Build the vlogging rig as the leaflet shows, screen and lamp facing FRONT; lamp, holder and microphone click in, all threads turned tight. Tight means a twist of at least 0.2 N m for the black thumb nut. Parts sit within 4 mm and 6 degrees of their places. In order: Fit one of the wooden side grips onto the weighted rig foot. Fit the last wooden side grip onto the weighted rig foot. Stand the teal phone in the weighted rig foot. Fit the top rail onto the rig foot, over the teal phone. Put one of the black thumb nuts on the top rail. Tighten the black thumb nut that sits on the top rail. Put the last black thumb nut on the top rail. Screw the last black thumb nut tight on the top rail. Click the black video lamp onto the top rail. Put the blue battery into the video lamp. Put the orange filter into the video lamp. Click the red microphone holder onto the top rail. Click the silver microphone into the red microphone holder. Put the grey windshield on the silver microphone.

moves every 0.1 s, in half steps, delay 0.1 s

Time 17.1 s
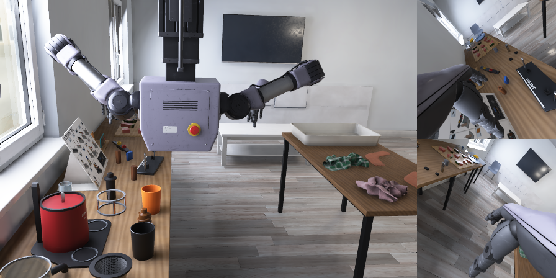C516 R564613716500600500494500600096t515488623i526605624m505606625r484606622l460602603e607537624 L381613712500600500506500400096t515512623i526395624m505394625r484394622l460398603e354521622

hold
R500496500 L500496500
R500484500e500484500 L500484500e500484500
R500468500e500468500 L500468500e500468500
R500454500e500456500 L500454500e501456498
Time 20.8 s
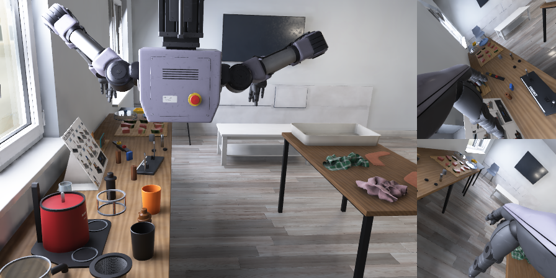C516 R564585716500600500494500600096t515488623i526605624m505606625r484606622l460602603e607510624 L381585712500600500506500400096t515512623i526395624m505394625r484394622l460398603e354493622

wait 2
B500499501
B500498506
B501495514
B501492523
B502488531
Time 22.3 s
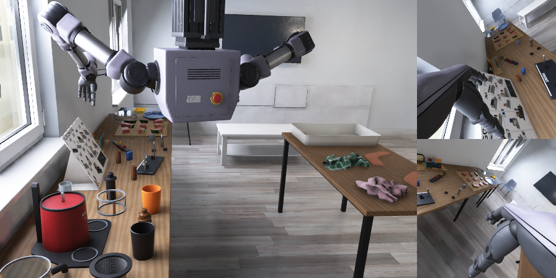C516 R534585744500600500461500592096t515488623i526605624m505606625r484606622l460602603e604509676 L362585680500600500539500408096t515512623i526395624m505394625r484394622l460398603e368493583

B506470582
B506469583
B507468586
B507469585
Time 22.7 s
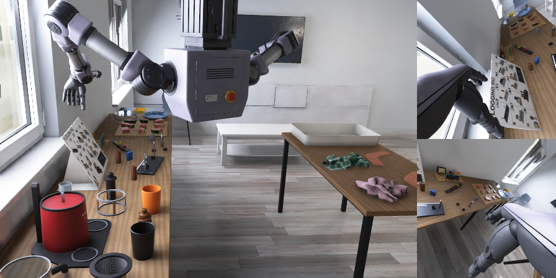C516 R507585758500600500440500580096t515488623i526605624m505606625r484606622l460602603e591509709 L356585654500600500560500420096t515512623i526395624m505394625r484394622l460398603e385493561

B506469585
B506469584
B506469583
B507470582
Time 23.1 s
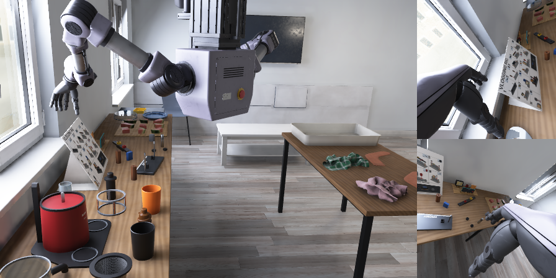C516 R481585764500600500424500565096t515488623i526605624m505606625r484606622l460602603e576509731 L356585630500600500576500435096t515512623i526395624m505394625r484394622l460398603e401493548

B506471579
B505473574
B505475570
B505477564
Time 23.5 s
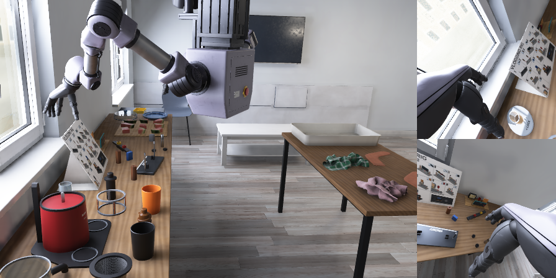C516 R449585764500600500410500544096t515488623i526605624m505606625r484606622l460602603e547509758 L363585602500600500590500456096t515512623i526395624m505394625r484394622l460398603e430493534

B504478558
B503480552
B503484544
B502487537
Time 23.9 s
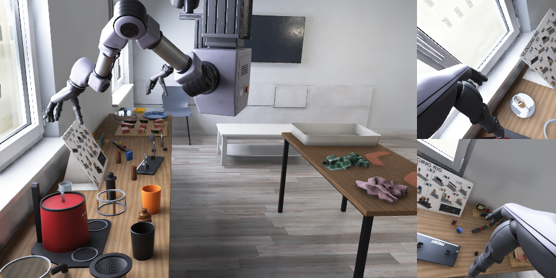C516 R431585760500600500405500530096t515488623i526605624m505606625r484606622l460602603e532509767 L369585587500600500595500470096t515512623i526395624m505394625r484394622l460398603e443493530

B502489530
B501492522
B501495514
hold
